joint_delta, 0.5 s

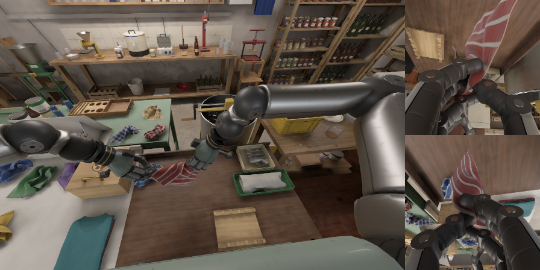R joints 100 39 -93 130 -61 1 10, 416 -5 327, 9 45 -89, -99 12 -4, 0, tips 0 -8 146, 23 -5 144, 0 9 150, -23 -6 144. L joints 112 72 -116 133 -48 14 -18, 414 168 306, 8 -57 -82, 99 15 -1, 0, tips 0 5 145, 23 3 144, 0 -10 149, -23 6 144. Torso joints 853. Base. Camera 134 -7 780, 68 -8 -73, -11 -99 0

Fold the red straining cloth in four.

R582376497437396620517500t500512494i500501500m500486494r500501500 L448524477456551555360500t500490495i500500500m500513495r500499500 T499 B500500500
